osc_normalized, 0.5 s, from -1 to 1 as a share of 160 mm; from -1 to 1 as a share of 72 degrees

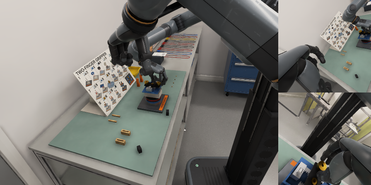R 419 -125 162, -7 1 -100, -96 27 7, 26, tips 17 25 124, 25 68 125, 6 68 125, -13 41 66. L 483 318 463, 0 0 -100, -70 71 0, 32, tips 17 -13 109, 27 -79 110, 6 -44 75, -13 -40 67. Base. Camera 425 713 660, 11 -83 -55, -99 -7 -9

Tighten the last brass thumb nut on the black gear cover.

[0.000, -0.001, -0.006, 0.001, -0.004, 0.023, 0.61, -0.001, -0.007, 0.001, 0.000, -0.012, 0.000, 0.000, -0.049, 0.001, 0.000, 0.000, 0.000, 0.000, 0.000, 0.000, 0.000, 0.000, 0.000, 0.34, 0.000, 0.000, 0.000, 0.000, 0.000, 0.000, 0.000, 0.000, 0.000, 0.000, 0.000, 0.000, 0.000, 0.000, 0.000]
